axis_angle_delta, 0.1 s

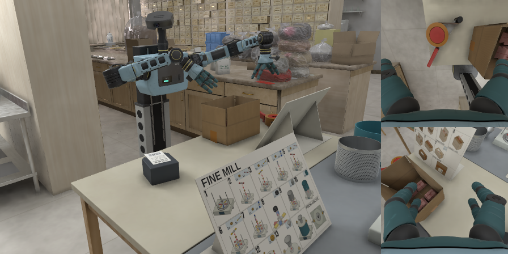R 561 -108 1113, 58 51 -64, 66 -75 0, 100, tips 19 -58 131, 19 58 131, -19 58 131, -19 -58 131. L 538 355 1084, 6 0 -100, -4 -100 0, 112, tips 19 92 115, 19 -94 113, -19 -94 113, -19 94 113. Base. Camera 1541 -1131 1396, -71 63 -33, 67 74 -3

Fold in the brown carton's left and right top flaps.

right position: 0.2 0.0 -0.2; rotation: 0.32 0.90 0.29 0.2; gripper: 10.0; thumb: 0.0 0.0 0.0; index: 0.0 0.1 0.0; middle: 0.0 0.0 0.0; ring: 0.0 0.0 0.0
left position: 0.2 0.0 -0.2; rotation: -0.03 0.95 0.31 0.1; gripper: 11.2; thumb: 0.0 0.2 -0.1; index: 0.0 0.0 0.0; middle: 0.0 0.0 0.0; ring: 0.0 0.0 0.0
base: -2.3 -2.6 0.0
